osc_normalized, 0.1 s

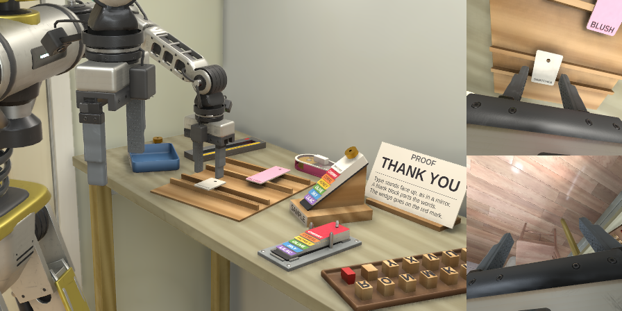R 351 -305 329, 0 0 -100, 0 100 0, 110. L 264 427 54, 0 0 -100, 90 -43 0, 51. Base. Camera 674 -1071 608, -22 92 -32, 97 23 1

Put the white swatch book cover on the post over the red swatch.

[0.000, 0.000, 0.000, 0.000, 0.000, 0.000, -1.00, 0.012, 0.004, -0.019, 0.000, 0.000, 0.000, -0.01, 0.000, 0.000, 0.000]
